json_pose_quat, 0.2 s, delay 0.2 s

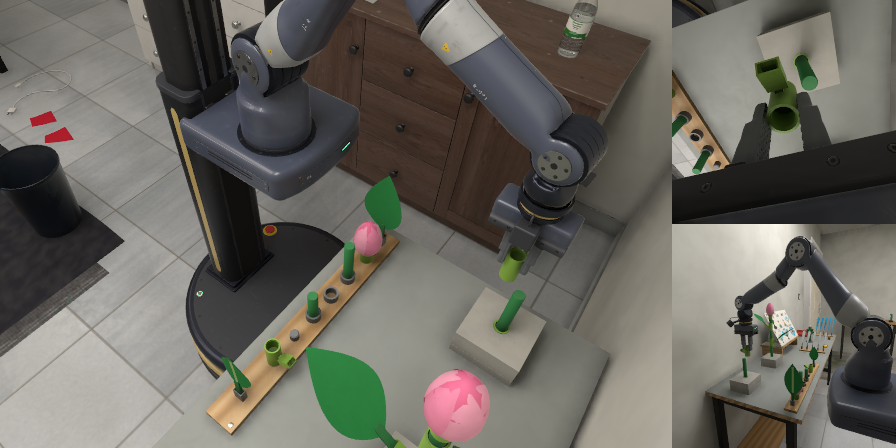R 597 -44 234, 1 0 -100, 100 0 1, 27. Base. Camera 641 -575 850, -38 52 -77, 79 61 2
{"arm": {"position": [0.597, -0.044, 0.234], "rotation": [0.001, 0.706, 0.708, 0.003], "gripper": 0.027}, "base": [0.000, 0.000, 0.000]}

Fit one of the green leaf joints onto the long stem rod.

{"arm": {"position": [0.623, -0.050, 0.224], "gripper": 0.000}}
